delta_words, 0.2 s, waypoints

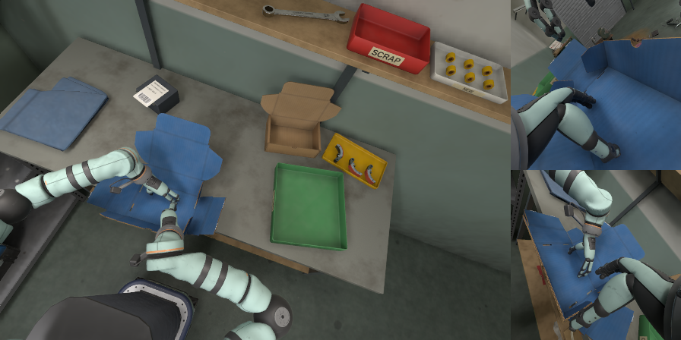R -134 770 155, 1 100 3, -15 -3 99, 81, tips 13 -8 104, 17 87 105, 3 87 105. L -200 893 278, 1 100 -7, -95 3 30, 81, tips 13 5 102, 18 -89 104, 4 -89 106. Base. Camera 1757, 13 90 41, 99 -15 0

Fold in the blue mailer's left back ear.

R left 20 down 20 away 4 tipaway 1 cw 9 tipright 2t500500500i500500500m500500500 L down 10 near 1 tipleft 2 close 1t499500500i501500500m500495500 B499501500
